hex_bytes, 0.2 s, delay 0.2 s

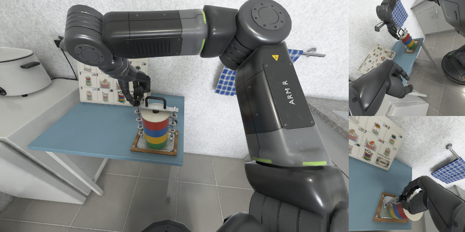R -122 244 350, 0 100 -1, 36 0 93, 13, tips 15 33 124, 24 61 126, 7 61 126, -10 40 66, -21 39 59. L -456 181 17, 1 100 0, -70 1 -72, 5, tips 15 -32 124, 15 -62 126, 6 -43 74, -10 -40 66, -22 -39 59. Base. Head -31 35. Camera 1281, 5 67 74, 100 -8 0

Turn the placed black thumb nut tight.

7EF7F48017F2804258DD48008008008008008008017EB7F380080080080080080080E7F77F8800800800F12800800800800800800800800800800800800800800800800800800800800
